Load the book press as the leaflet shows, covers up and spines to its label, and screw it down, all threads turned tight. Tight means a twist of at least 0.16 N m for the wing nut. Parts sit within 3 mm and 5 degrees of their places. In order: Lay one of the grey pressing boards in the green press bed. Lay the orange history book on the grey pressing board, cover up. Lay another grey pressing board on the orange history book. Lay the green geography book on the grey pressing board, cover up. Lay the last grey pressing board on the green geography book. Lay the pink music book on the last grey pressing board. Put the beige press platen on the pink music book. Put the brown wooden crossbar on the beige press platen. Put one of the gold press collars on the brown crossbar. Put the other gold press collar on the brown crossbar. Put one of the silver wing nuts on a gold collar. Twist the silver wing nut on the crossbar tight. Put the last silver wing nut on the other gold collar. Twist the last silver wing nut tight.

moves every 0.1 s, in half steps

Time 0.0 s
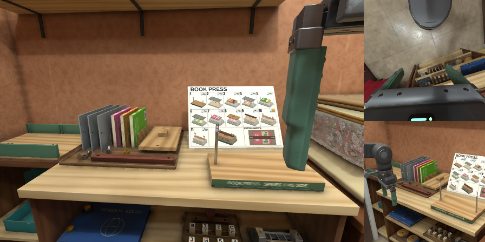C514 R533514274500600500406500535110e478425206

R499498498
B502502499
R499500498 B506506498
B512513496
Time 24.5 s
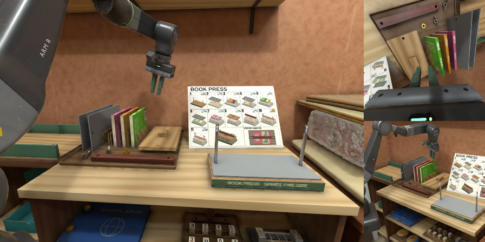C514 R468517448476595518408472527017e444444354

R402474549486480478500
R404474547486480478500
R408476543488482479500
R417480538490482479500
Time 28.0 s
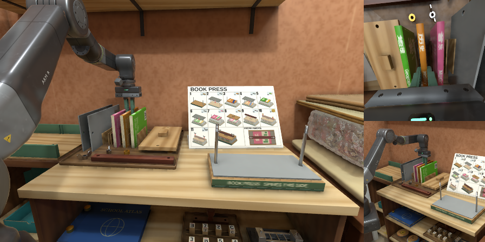C514 R437544464500600500400500507014e425462375

hold
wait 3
R502472499
R502442499
R502412496
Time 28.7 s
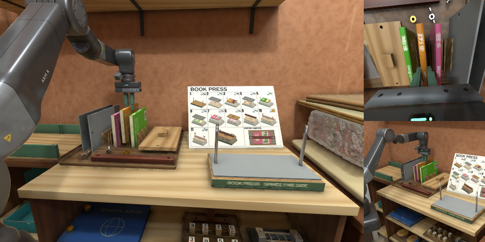C514 R437537464500600499400500507014e425461374

R502396493501500502500
R506386485505500506500
R511386473509502511500
R525392455513506518500
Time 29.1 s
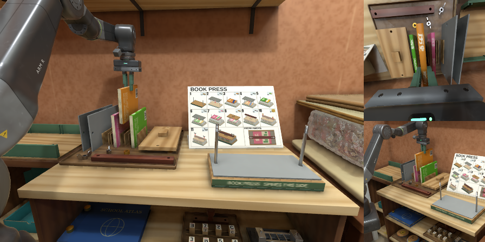C514 R438516461496600503400495508014e426454367

R542406441516512525500
R564430433519518529500
R582454430520524527500
R595476436518526524500
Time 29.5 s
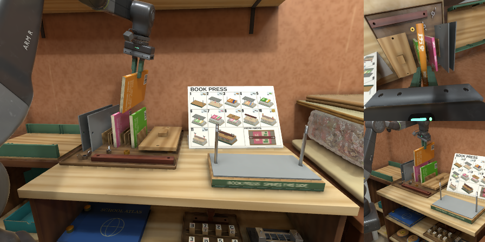C514 R453500446476595522406471520014e436438347

R602490438517528523500
R606502442517528523500
R606506442517528520500
R606510442515528518500
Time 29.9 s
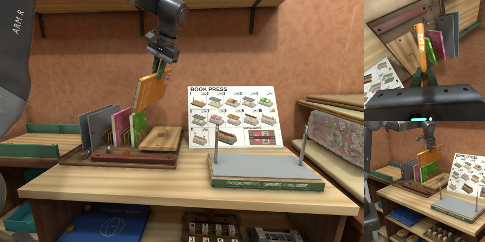C514 R476501433467586540418453534014e445432334

R606512442515530518500
R607514444517530520500
R605516445518530519500
R604518443517530517500
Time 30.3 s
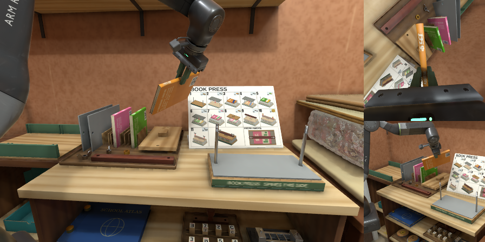C514 R500505421467574558436437544014e454431326

R606518442516530516500
R606520442517530517500
R604522441519530516500
R604522441519532516500
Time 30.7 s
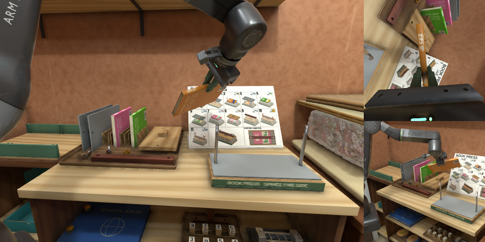C514 R523510408474562574455424547014e464433321

R603524439519532516500
R602528438520532517500
R599532437520532517500
R594538434520532514500
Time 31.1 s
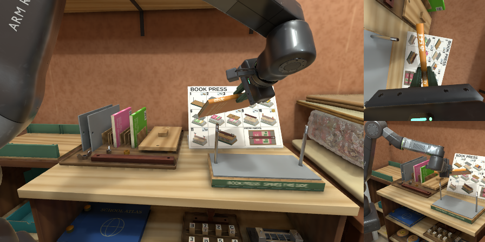C514 R546517394487548587477413544014e477437316

R587546432520530514500
R570562431519528516500
R550578432516524516500
R522592439514520514500
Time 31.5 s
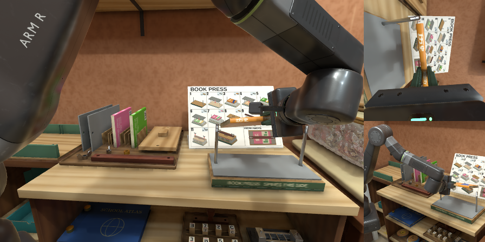C514 R560533379501535594495407535014e491444310

R503600451512514511500
R495592470506510508500
R497578487
R496560501501502502500
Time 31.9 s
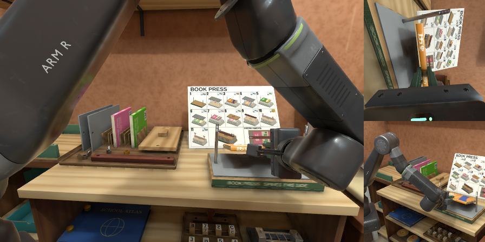C514 R560553374506532595502405532014e503454308

R497542505
R497520503
hold
hold
hold
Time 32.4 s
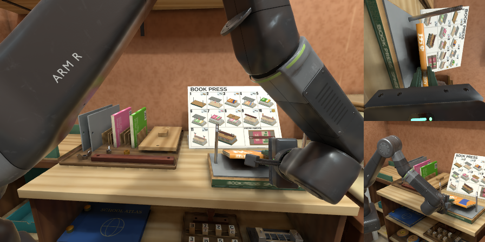C514 R560557375506532595502405532014e507458309

R497496500503500500500
hold
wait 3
R496496501
hold
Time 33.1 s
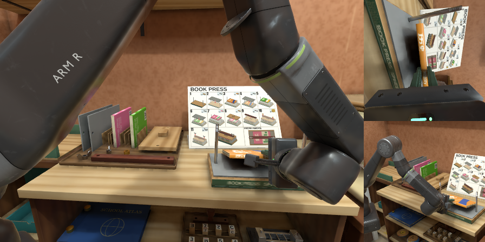C514 R559557375506531595502405531014e507458309

R494496500
hold
R497496500
hold
R498500501504500499500
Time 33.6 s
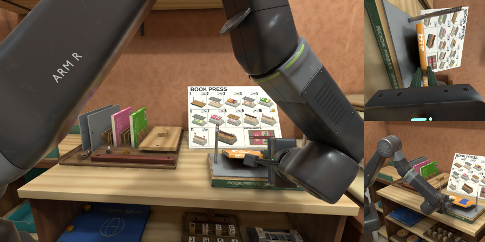C514 R559557375506531595502405531014e506458309

R500504500
hold
R497498500502498499500
hold
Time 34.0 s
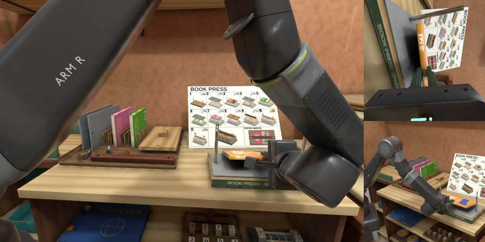C514 R559558375505530595502405530014e508459309

hold
R499498498500500500522
hold
hold
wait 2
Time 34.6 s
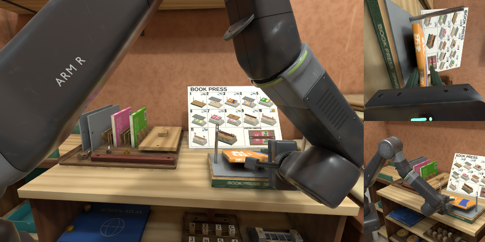C514 R560558375505530595502405530036e508459309

hold
hold
R496504498494500500500
R496510495487500500500
R498512494484500500500
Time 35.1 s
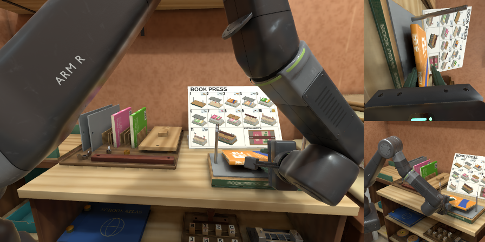C514 R559559375505535594502406535036e507458309

R498512494484500500500
R496514493484500500500
R497512490487500500500
R497506484492502499500
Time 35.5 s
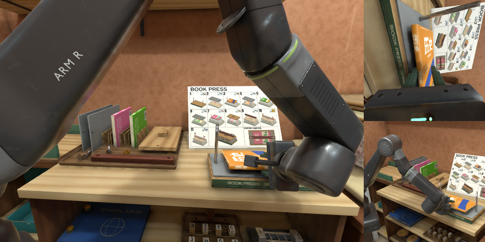C514 R559563373505545589502411545036e505457311

R498502479
R496500477497500500500
R496500480
R497498490
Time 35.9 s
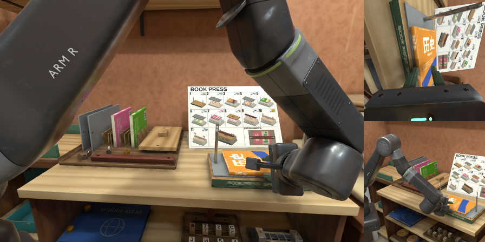C514 R559563369505547588503412547036e505456309

hold
R498498507
R499498511
R498498510
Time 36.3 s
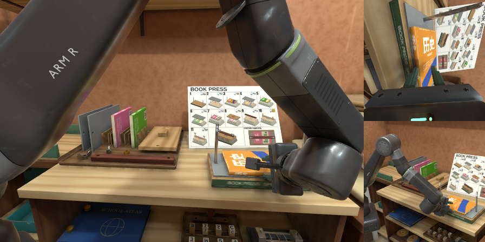C514 R559563370505547588503412547036e505456309

R497498505
R497498503
R498498504
hold
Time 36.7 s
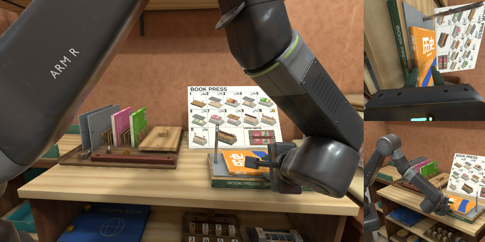C514 R559563371505547588503412547036e505456310

hold
hold
R498488479
R495474460500498500500
R490456467494492500500
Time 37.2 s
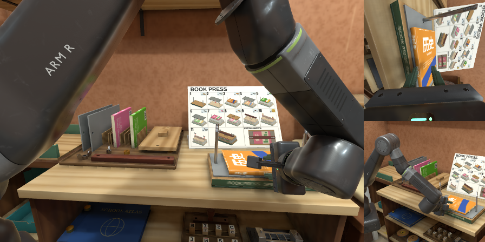C514 R559561367505547588502412547036e504454307

R484440493487486498500
R479426528482480497500
R476418555476474497500
R476416568473472496500
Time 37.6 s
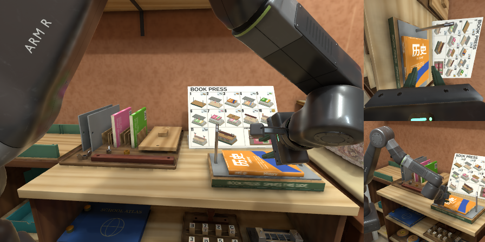C514 R555546371493558581493419558036e492445311

R476416568473472496500
R476422562475476495500
R477432556478480495500
R482448544482484497500
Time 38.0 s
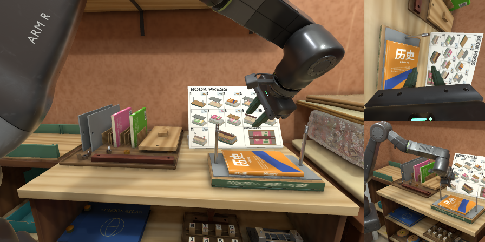C514 R551529385481573566479431570036e483441319

R488464529487488498500
R493480514
R495492504
hold
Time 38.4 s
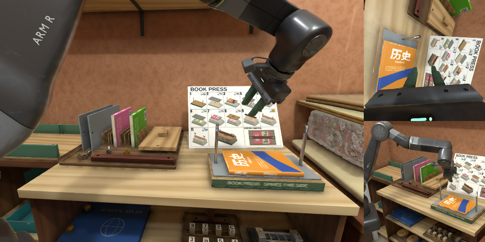C514 R549525389479577561475436572036e482441321

hold
hold
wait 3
R475494513497494497500
R448490528493488495500
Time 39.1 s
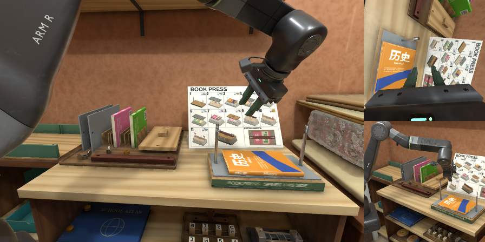C514 R546524391478578559472437572036e481441322

R424488543492482494500
R410488552489478493500
R402486557488476492500
R397484558488474492500
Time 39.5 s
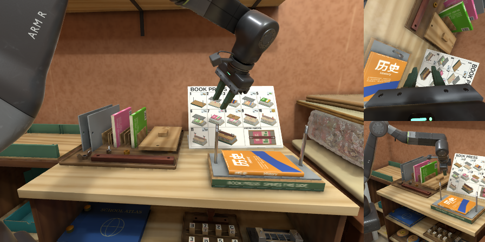C514 R527522403473583548457445571036e471437327

R396484557489474491500
R397486555489476491500
R397486555489476491500
R397484555489474491500
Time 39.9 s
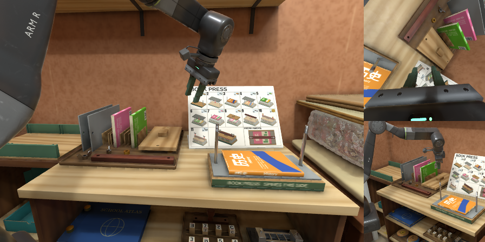C514 R505519416472589535440455566036e460435332

R397486555489474491500
R397486555489476491500
R397486555491476489500
R396486554491476489500
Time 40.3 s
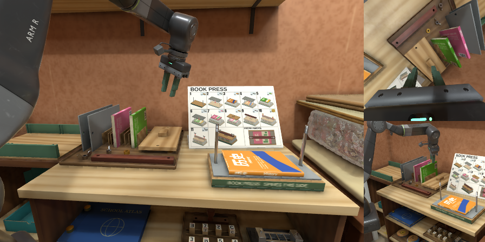C514 R485516427473593524427464558036e450436339

R398488552491476489500
R398488552492476488500
R398488552494478490500
R396486551494478490500
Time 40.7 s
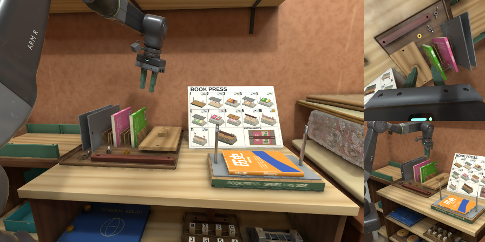C514 R460513441479597512414475544036e441439347

R398488550492476488500
R397488548492478488500
R397490548495478488500
R398488547495478488500
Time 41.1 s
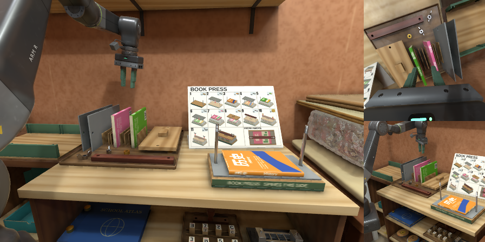C514 R437511453487599504405486529036e430445357

R397488545495478488500
R397488545497478487500
R403488540500480487500
R412490532499482490500
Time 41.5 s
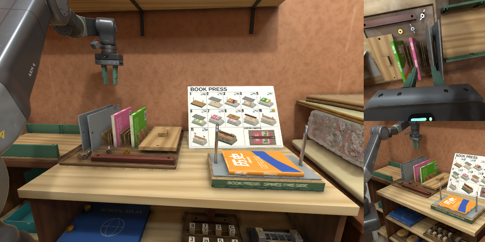C514 R415509463496600500401496514036e417456369

R433490523501486492500
R455494515500490494500
R478494505
R494498500500498500500
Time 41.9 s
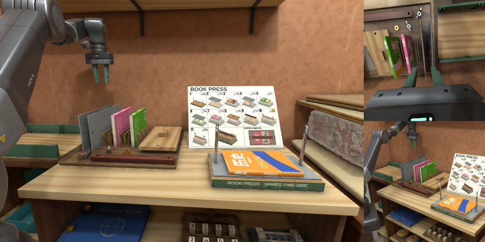C514 R407508466500600500400500508036e410465375

hold
hold
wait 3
R503498495
hold
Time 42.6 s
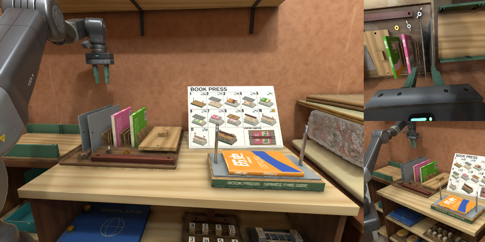C514 R407508466500600500400500507036e410464375

hold
hold
R502520499500500500488
R503546497
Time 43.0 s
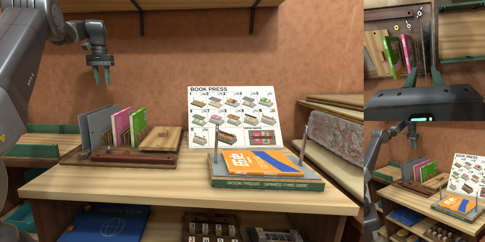C514 R407511466500600500400500507036e410464374

R502568499
R500582497
R500590497
R500586497503500500500
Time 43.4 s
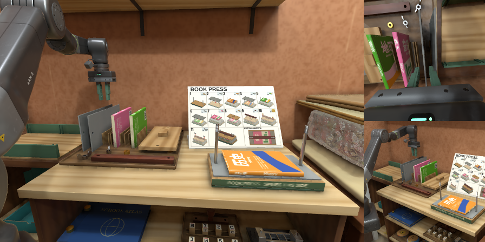C514 R407530466500600500400500508024e410463374

R502572499
R502556496
R502542496
R500528497
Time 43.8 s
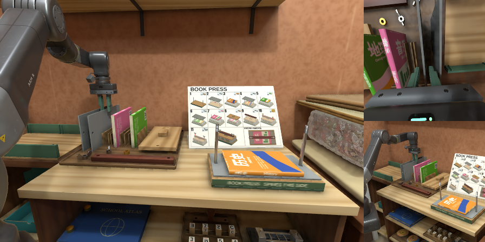C514 R407542466500600500400500508024e410464375

R500512497
hold
hold
hold
R502498499500500500476
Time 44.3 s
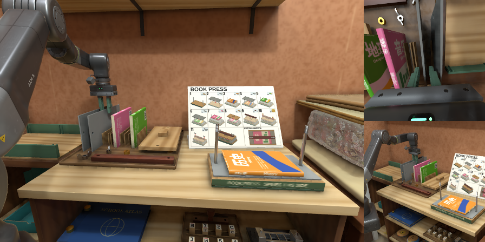C514 R407543466500600500400500508024e410465375

hold
R500498497
hold
hold
hold
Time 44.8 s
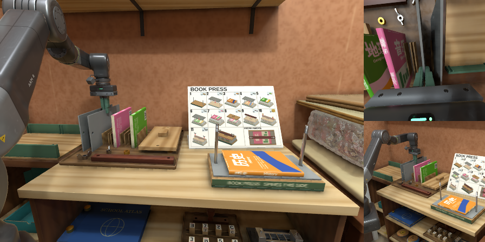C514 R407543466500600500400500508004e410465375

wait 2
R500470497
R500442497
R500414497
R505400496
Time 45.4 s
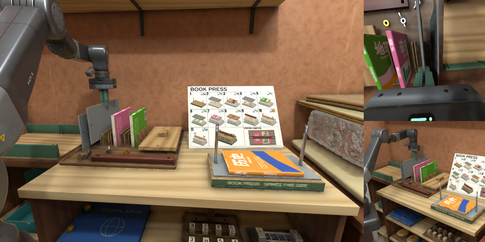C514 R407532466500600500400500508004e410463373

R519394489504504507500
R537398476509508516500
R560408462512512524500
R576424454515516530500
